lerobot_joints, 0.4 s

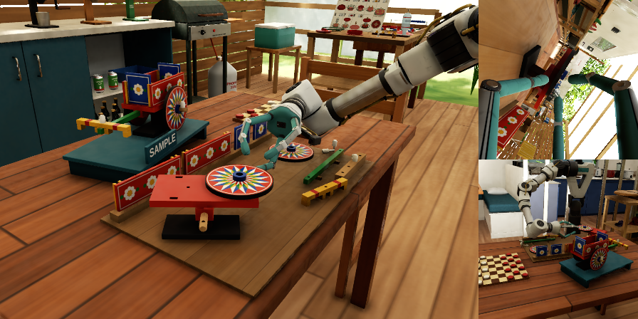R joints 56 56 -91 62 -16 89 52, 479 -205 107, -25 95 -17, -4 17 99, 35, tips 0 -24 200, 21 12 199, -21 12 199. Torso joints 334. Base. Camera 80 358 410, 57 -72 -41, -78 -63 2
{"j1.pos": 56.1, "j2.pos": 55.9, "j3.pos": -91.0, "j4.pos": 62.0, "j5.pos": -16.4, "j6.pos": 89.2, "j7.pos": 52.0, "grip.pos": 20, "thumb_x.pos": 0.0, "thumb_y.pos": -24.0, "thumb_z.pos": 199.8, "index_x.pos": 21.1, "index_y.pos": 12.1, "index_z.pos": 199.3, "middle_x.pos": -20.6, "middle_y.pos": 12.1, "middle_z.pos": 199.4, "t1.pos": 334.5, "forward.pos": 0.0, "left.pos": 0.0, "turn_left.pos": 0.0}

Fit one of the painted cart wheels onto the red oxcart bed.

{"j1.pos": 55.2, "j2.pos": 56.0, "j3.pos": -90.6, "j4.pos": 66.5, "j5.pos": -17.0, "j6.pos": 84.7, "j7.pos": 53.1, "grip.pos": 20, "thumb_x.pos": 0.0, "thumb_y.pos": -24.0, "thumb_z.pos": 199.8, "index_x.pos": 21.0, "index_y.pos": 11.9, "index_z.pos": 199.3, "middle_x.pos": -20.7, "middle_y.pos": 12.2, "middle_z.pos": 199.3, "t1.pos": 334.5, "forward.pos": 0.0, "left.pos": 0.1, "turn_left.pos": 0.0}
